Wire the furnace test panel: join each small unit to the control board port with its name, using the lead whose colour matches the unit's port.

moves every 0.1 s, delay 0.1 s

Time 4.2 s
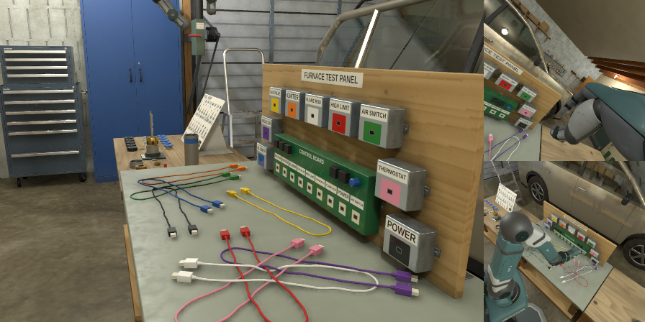C514 R482488421546588505589454500018t515524624i515570625m506544574e393376413

R500524500e503522500
R500522500e501522500
R500521500e500521500
R500520500e499521500
R500520500e499521500
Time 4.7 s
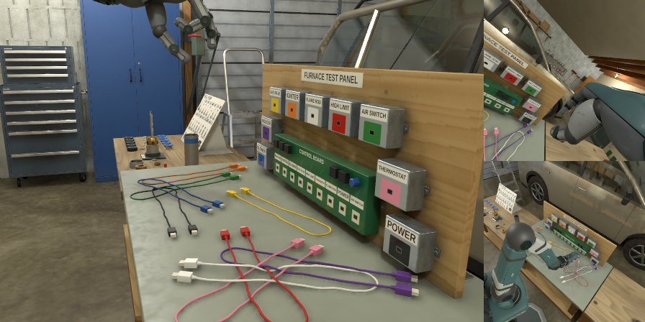C514 R482500421546588505589453500018t515524624i515570625m506544574e394388413

R500521500e500521500
R500521500e500521500
R500522500e500522500
R500521500e499521500
R500520500e498521500
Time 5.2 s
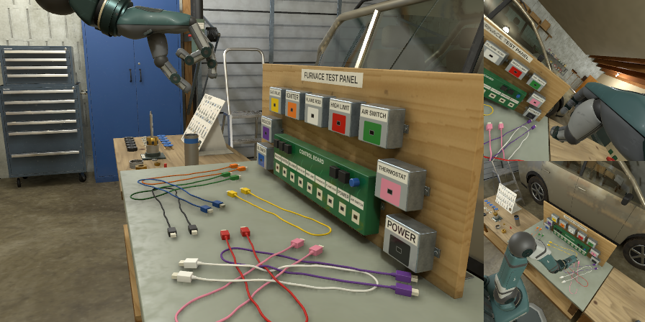C514 R482512421546588505589453500018t515524624i515570625m506544574e394399413

R500521500e499521500
R500521500e500522500
R500522500e501522500
R500521500e500521500
R500520500e499521500
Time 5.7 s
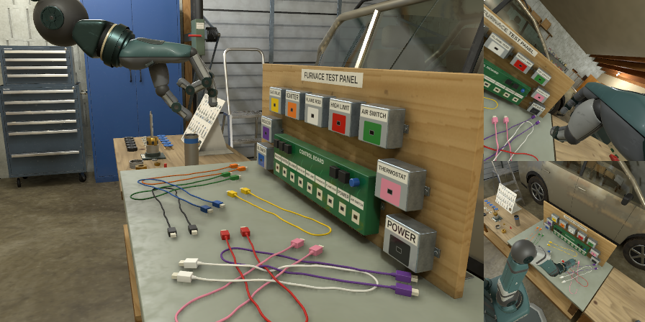C514 R482523421546588505589453500018t515524624i515570625m506544574e394411413

R500521500e500521500
R500521500e499521500
R500521500e499521500
R500521500e500521500
R500521500e501521500
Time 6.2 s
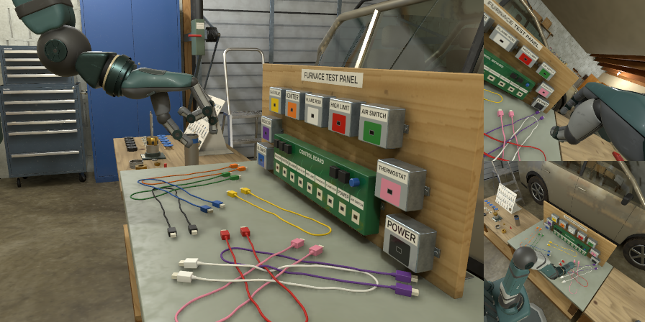C514 R482534421546588505589453500018t515524624i515570625m506544574e394422413

R500521500e500521500
R500522500e500521500
R500522500e500522500
R500522500e500522500
R500521500e499521500
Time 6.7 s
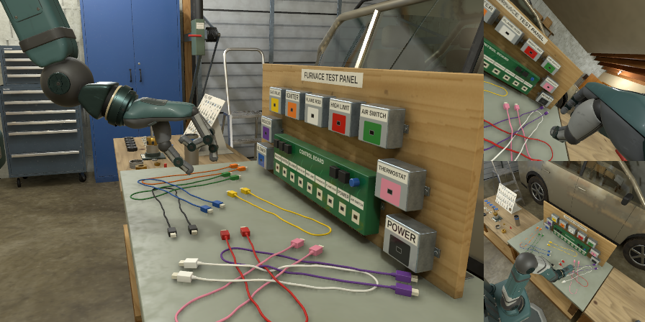C514 R482546421546588505589453500018t515524624i515570625m506544574e394433413

R500521500e499521500
R500520500e498521500
R500518500e496520500
R500514500e493518500
R499511500e495513500
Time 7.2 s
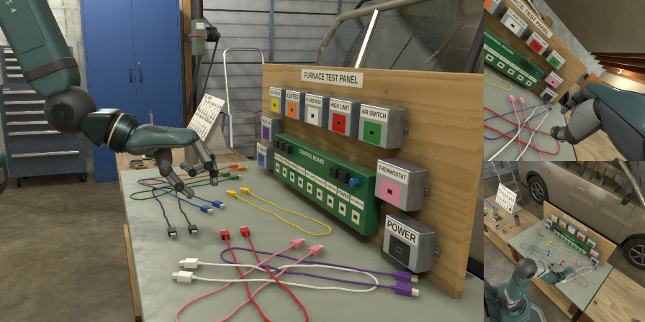C514 R483555421547588505588453500018t515524624i515570625m506544574e393444413

R499507500e499507500
R500503500
hold
hold
hold
B501500498
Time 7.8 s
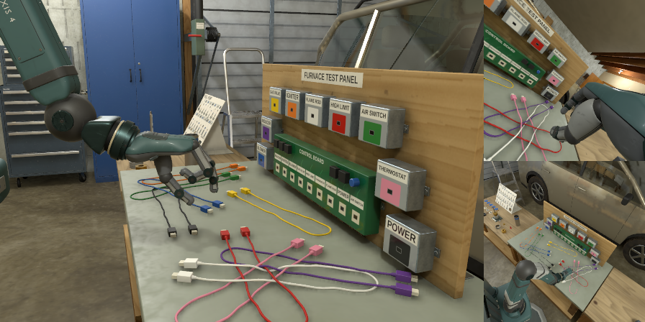C514 R482557421546588505588453500018t515524624i515570625m506544574e392446413

B502500492
B504500483
B506500474
B509500466
B511500459
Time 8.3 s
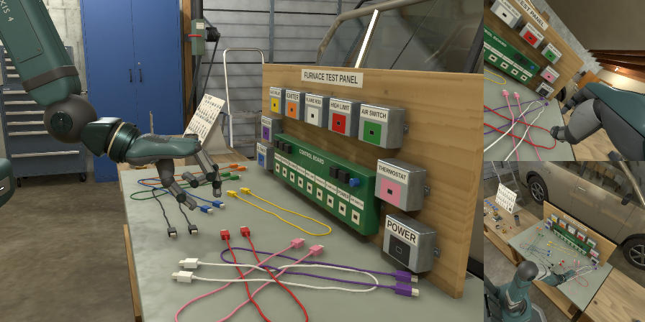C514 R485557412547588502588453494018t515524624i515570625m506544574e395446410

R501501499 B513499451
B514499444
R500500499 B516499438
B517499434
B519499428
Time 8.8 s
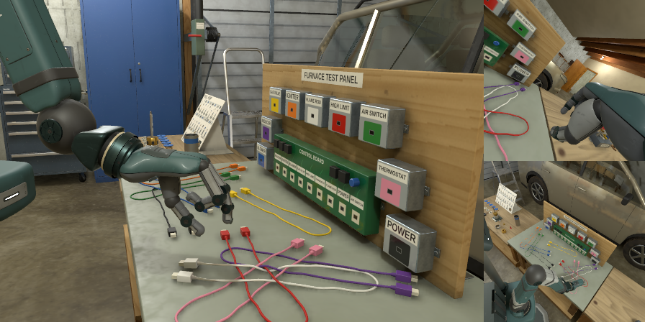C514 R490557382546588492585453476018t515524624i515570625m506544574e401446399

B520499423
R500500499 B521498420
B521498417
B522498416
B522498416
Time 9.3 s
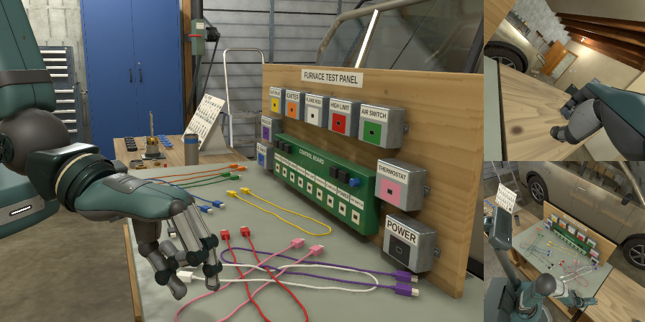C514 R486557340542588479574453452018t515524624i515570625m506544574e406446382

B522498415
B522498415
B522498417
B521498420
B520498424
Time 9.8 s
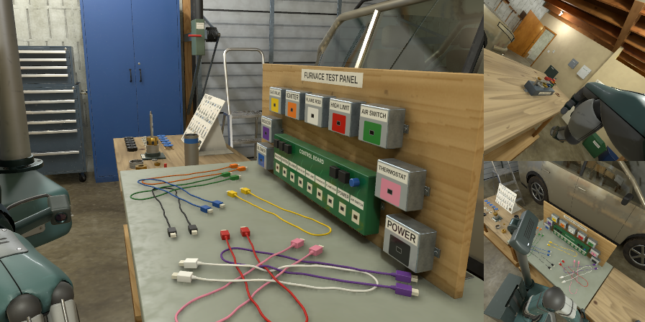C514 R469557299533588467556454431018t515524624i515570625m506544574e405446363

R499500500 B519498427
B517498432
B516498438
B515499444
B513499451
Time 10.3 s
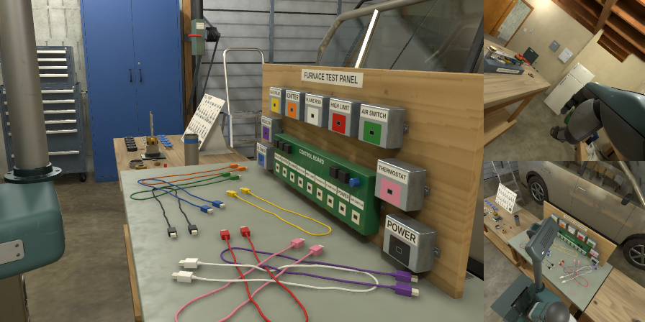C514 R447557271524588460538453420018t515524624i515570625m506544574e401446349

R500500500 B511499457
B509499464
B507499472
R501500500 B504499481
B502499489
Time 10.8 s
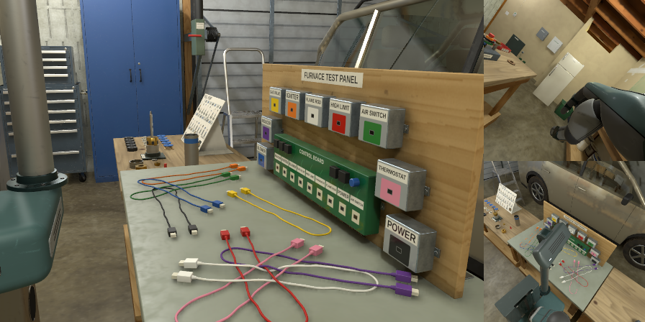C514 R434557260520588458528454416018t515524624i515570625m506544574e398446343

R501500501 B498499495
B489499499
B476499499
B462499497
B451500494
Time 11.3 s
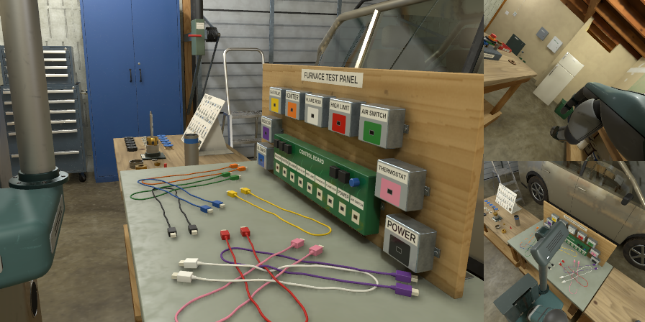C514 R432557268520588458529454416018t515524624i515570625m506544574e395446351

B443500494
B438500495
B435500497
B436501497
B441501497
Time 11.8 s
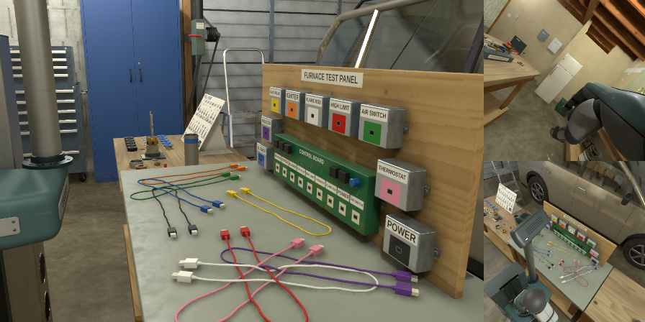C514 R422557299520588458528453416018t515524624i515570625m506544574e385446382

B448501498
B458501499
B470501499
B484501500
hold
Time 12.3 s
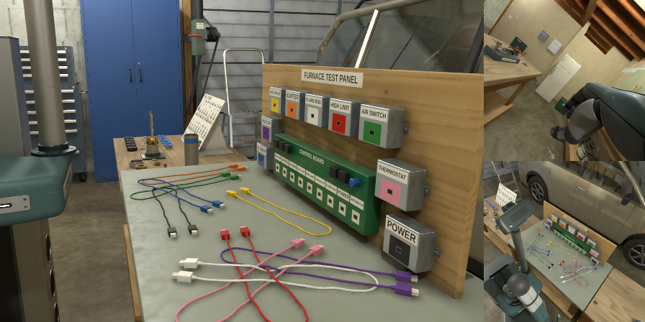C514 R415557318520588457528453416018t515524624i515570625m506544574e379446400

hold
hold
hold
hold
hold
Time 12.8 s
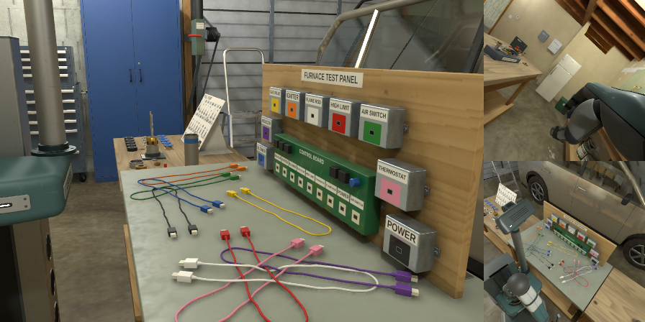C514 R415557318520588458528453416018t515524624i515570625m506544574e379446400

hold
hold
R507501502501499499500 B500500500
R516503505501498497500
R529505512502496494500
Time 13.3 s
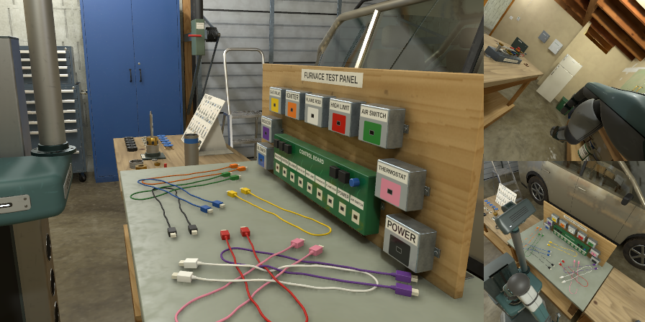C514 R418558318521589459529454416018t515524624i515570625m506544574e379446400

R540507519503494492500
R548508529505492491500
R553509536506491490500
R555508542506490489500
R555509547507489490500
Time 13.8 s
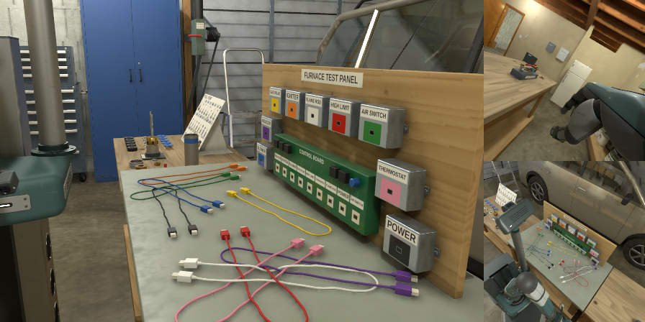C514 R443562334541586471533456417018t515524624i515570625m506544574e389448399

R554510551508488490500
R553510555509488491500
R549510559509488491500
R545509562509488491500
R540509564510488492500
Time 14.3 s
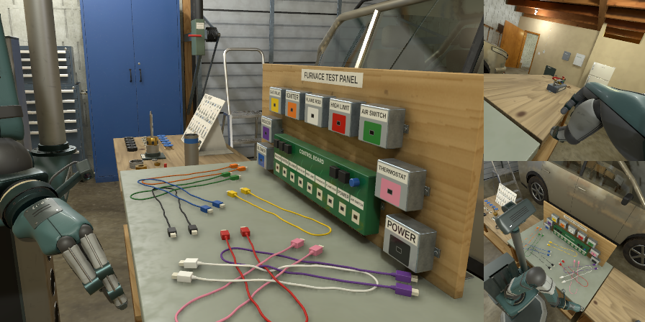C514 R469567363558581493543462418018t515524624i515570625m506544574e403452403

R536510565511488493500
R532510565511489494500
R529510565511489494500
R523510564512490495500
R519510563512490495500
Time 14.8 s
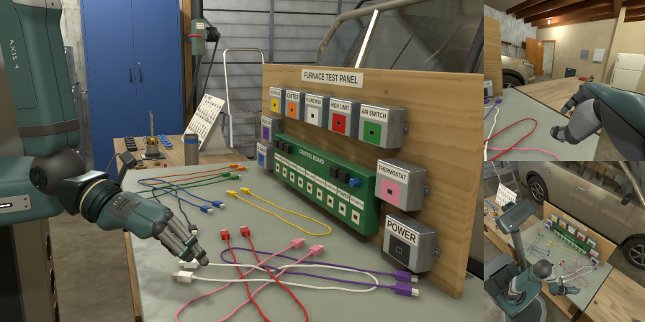C514 R485572396565573520555473421018t515524624i515570625m506544574e416457412

R523509559512491496500
R531510556512491497500
R538510554512492497500
R541510554512493498500
R541511553512493499500
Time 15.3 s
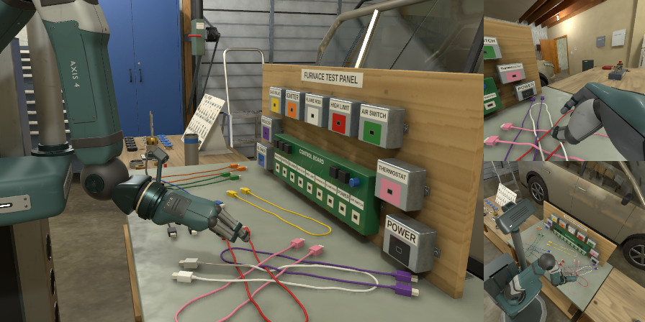C514 R501577425564563545566486426018t515524624i515570625m506544574e427465423

R540512551512494499500
R536516545511496499500
R530519537510497500500
R520518524507498500500
R511514514504499500500
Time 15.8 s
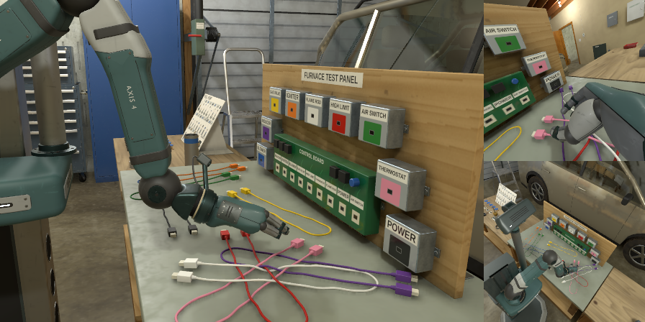C514 R518585446561553559571498429018t515524624i515570625m506544574e438476433

R504508506
R502504502501500500500
hold
R500500500
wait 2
R500500500
hold
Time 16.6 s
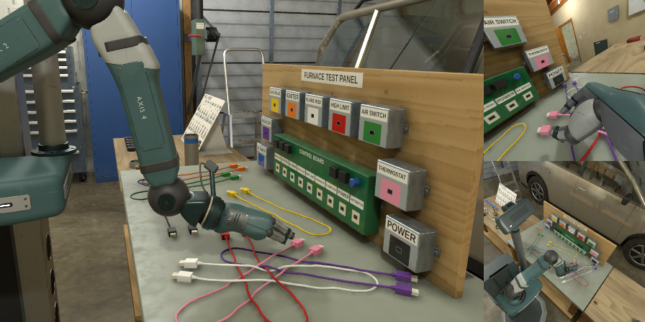C514 R519587448561552561571500429018t515524624i515570625m506544574e439479434

hold
R503502503
R507504507500499500500t500505499i500495499
R512508512500498500500t500502500i500498500
R516510515500497500500t500506499i500494499m500500499
R516512515t500498500i500501500m500500501
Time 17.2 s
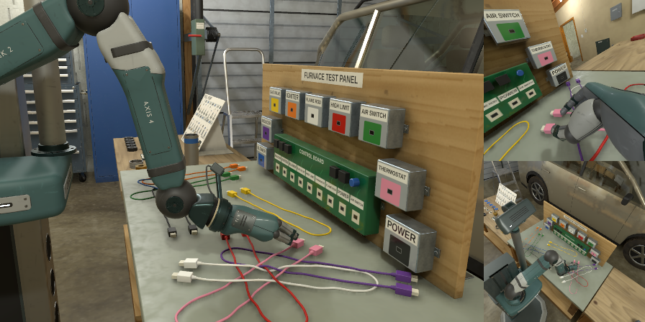C514 R524590453559552562573500431013t516527624i515567625m506544574e441483436

R513512512500498500500t500505499i501494499m500500499
R508512507t500498501i500502501m500500501
R504511503
R501508501
R500505500
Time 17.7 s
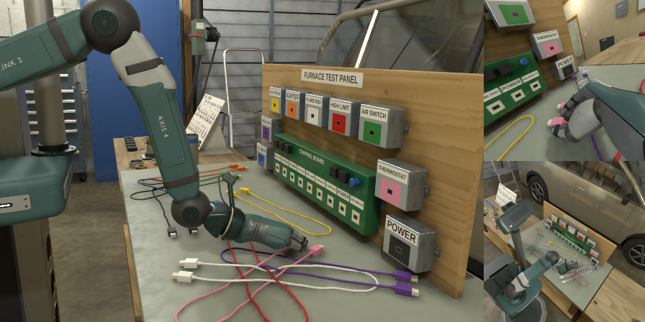C514 R528596456558552563574500433014t515526625i516567626m506544574e445489438

hold
hold
Rt500506500i500494500
hold
Rt500506500i500493500
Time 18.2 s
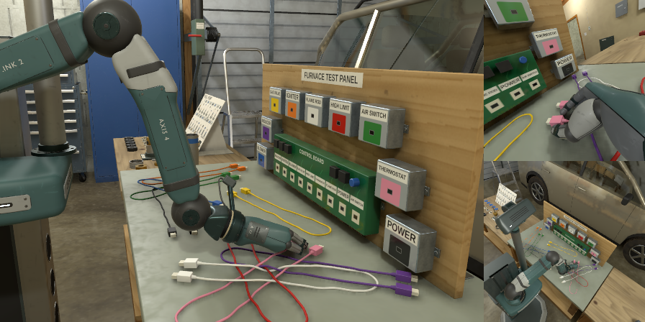C514 R528597456558552563574500433009t516530625i516563626m506544574e445490438

Rt499505500i500493500
Rt500503499i500495499
Rt501510497i502489496m500500498
Rt502517494i503484493m500500497
Rt502520493i503483493
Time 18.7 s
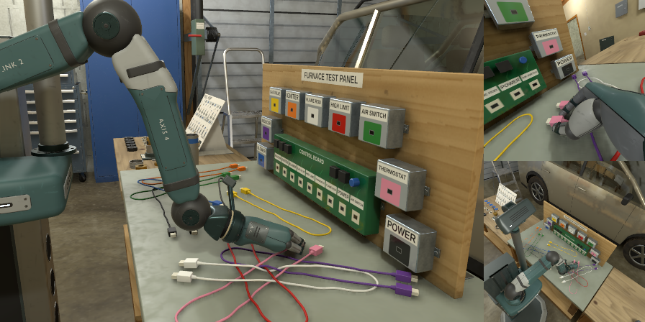C514 R528597456558552563574500433005t515532625i516560625m506544573e445490438

Rt502520493i503482493m500500497
Rm500500497
Rm500500497
Rt502518494m500500497
hold
Rm500500497
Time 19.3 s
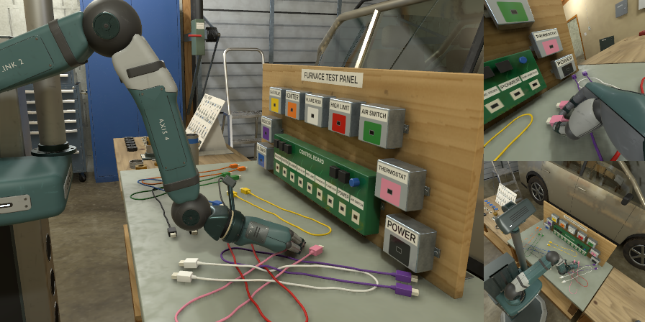C514 R528597456558552563574500433004t515533624i516560625m506544568e445490438

R499498500
R500495499t502519493m500500497
R500490496500501499500
R501485491501502499500m500500497
R502475483501504499500
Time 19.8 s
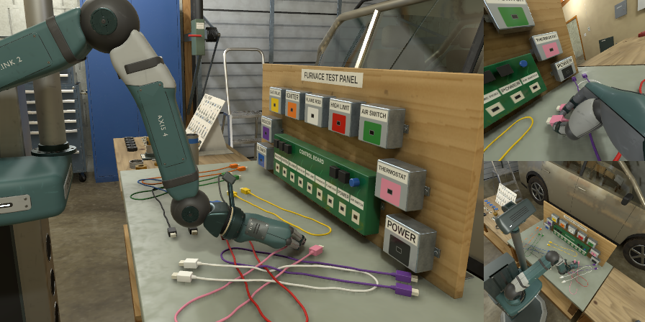C514 R528593454559551563573500432004t515533624i516560625m506544564e443487437

R503466474501505499500
R504464464502507499500
R505466455503509499500
R507471447503511498500
R507476444503511497500
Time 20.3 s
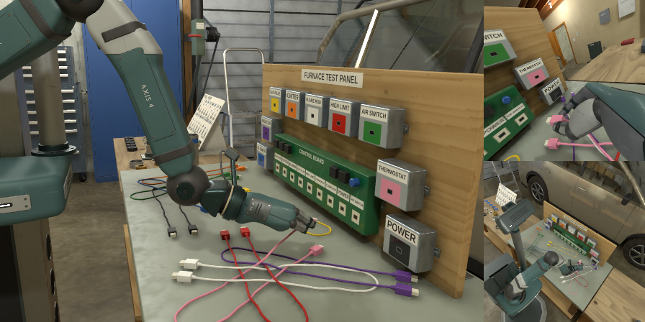C514 R531576434568547556563501422004t515533624i516560625m506544563e436475427

R507480446503511497500
R506483452503510498500
R504488463502507498500
R502492475501505499500
R501496487
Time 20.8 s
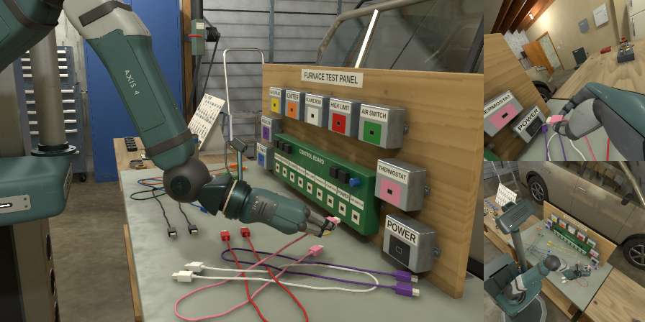C514 R534568413578542547551503414004t515533624i516560625m506544563e434472419

hold
R500499499
hold
hold
hold
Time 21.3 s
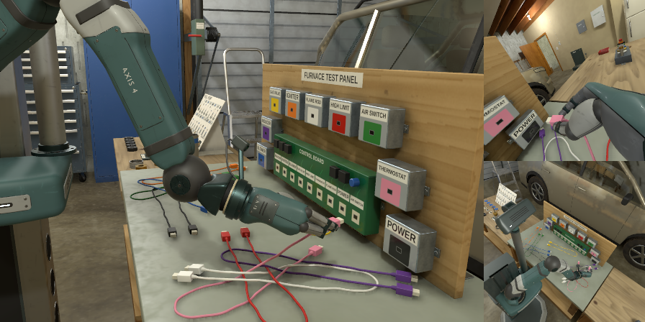C514 R534567412578542547550503414004t515533624i516560625m506544563e433472419

hold
hold
B498500500
B493500500
B485500500
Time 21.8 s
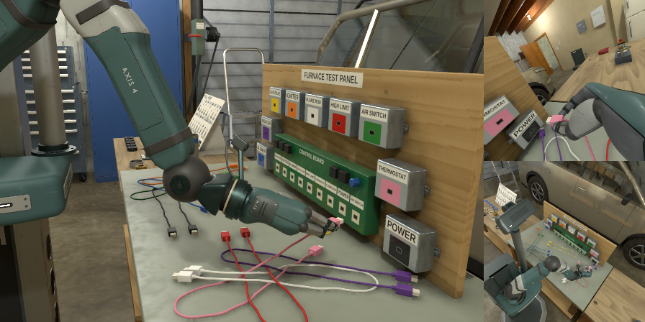C514 R534567412578542547550503414004t515533624i516560625m506544563e433472420

B476500500
B467500500
B460500500
B453500500
B447500500
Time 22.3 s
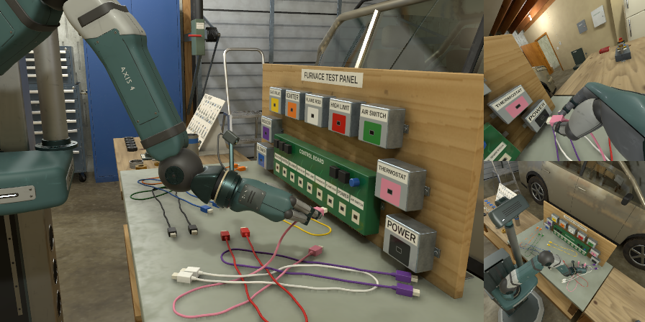C514 R528567429578542547550503414004t515533624i516560625m506544563e427472437

B440500500
Rt503518494m500501500 B435500500
B432500499
B430500499
B428500500
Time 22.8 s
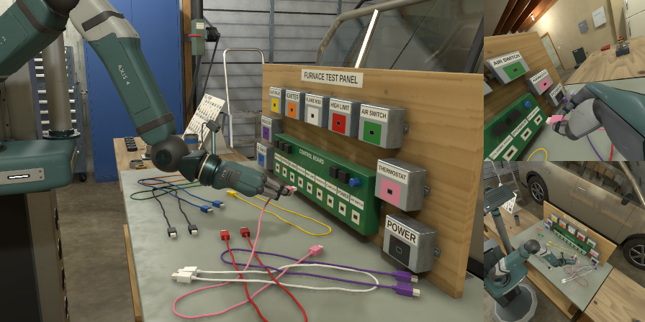C514 R518567462578542546550503413005t516533624i516560625m506545563e417472469

B426500500
B427500500
B429500500
B432500500
B434500499
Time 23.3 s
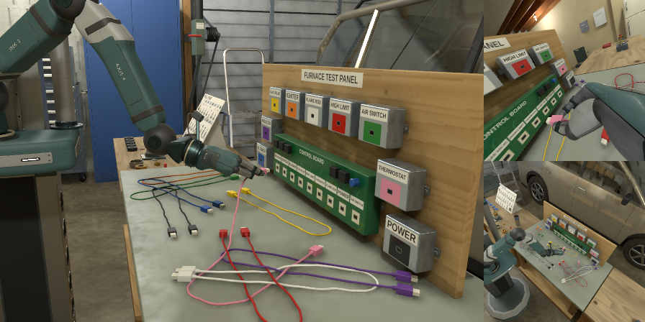C514 R506567498578542546550503413005t516533624i516560625m506545563e405472505

B439500499
B444500500
B451500500
B458500500
B466500500
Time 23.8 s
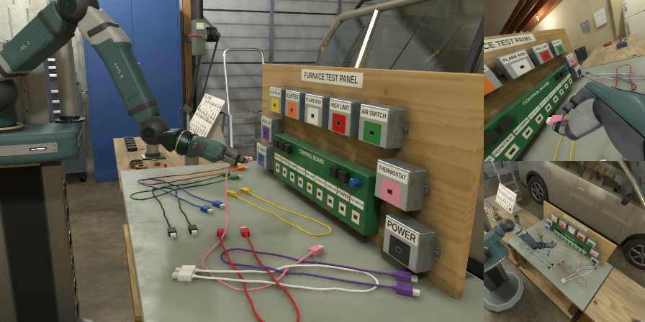C514 R497567524578542546550502413005t516533624i516560625m506545563e397472532

B474500500
B482500500
B491500500
hold
hold
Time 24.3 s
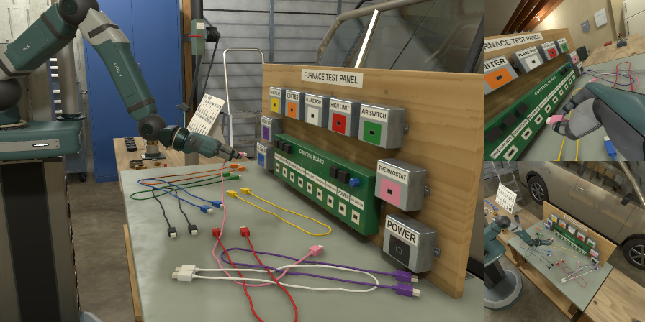C514 R495567532578542546550502413005t516533624i516560625m506545563e394472539

hold
hold
hold
R504502493500501500500
R509504485501503499500
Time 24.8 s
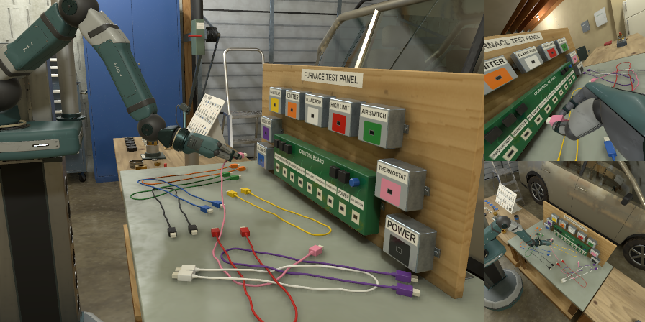C514 R496568531578542546550503413005t516533624i516560625m506545563e395472539

R516508473502505498500
R522512462502506498500
R528514453503508497500
R531515448503508497500
R533515449503508496500
